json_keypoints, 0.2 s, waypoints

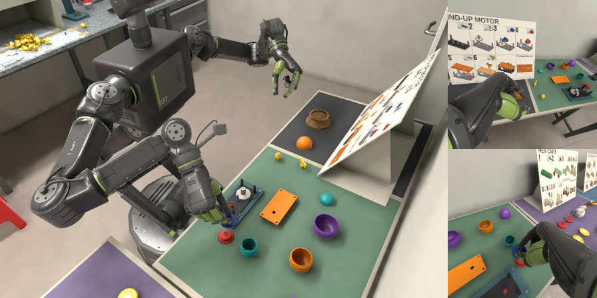R 481 -331 88, 45 20 -87, 43 -90 1, 0, tips 15 36 124, 16 59 125, 7 44 66, -10 40 59, -22 40 53. L 441 120 153, -4 -68 -73, -100 7 -1, 8, tips 15 -31 124, 15 -64 126, 6 -44 74, -10 -40 66, -22 -39 60. Camera 709 -695 683, -39 64 -67, 88 47 -6
{"right": {"points": [426.6, -355.4, 192.5, 476.2, -322.0, 88.0, 484.8, -340.1, 88.2], "thumb": [15.2, 36.3, 124.0], "index": [15.9, 58.6, 125.0], "middle": [6.5, 44.2, 66.4], "ring": [-9.7, 40.5, 58.9], "little": [-21.6, 40.2, 53.4]}, "left": {"points": [445.3, 201.5, 240.7, 426.7, 120.7, 152.9, 454.7, 118.8, 153.1], "thumb": [15.3, -30.7, 124.0], "index": [15.4, -64.0, 125.8], "middle": [6.5, -43.6, 74.5], "ring": [-9.5, -40.2, 65.8], "little": [-21.7, -38.6, 59.8]}}

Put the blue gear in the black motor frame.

{"right": {"points": [413.6, -306.5, 191.5, 461.1, -270.2, 87.0, 470.5, -287.9, 87.0], "thumb": [16.2, 42.3, 122.0], "index": [16.6, 53.6, 123.5], "middle": [6.5, 44.1, 65.8], "ring": [-9.7, 42.5, 57.9], "little": [-21.3, 40.4, 53.0]}, "left": {"points": [445.3, 201.2, 240.9, 426.5, 120.5, 153.0, 454.9, 118.6, 153.2], "thumb": [15.2, -30.7, 124.0], "index": [15.3, -63.8, 125.8], "middle": [6.5, -43.6, 74.6], "ring": [-9.5, -40.2, 65.2], "little": [-21.6, -38.6, 59.9]}}
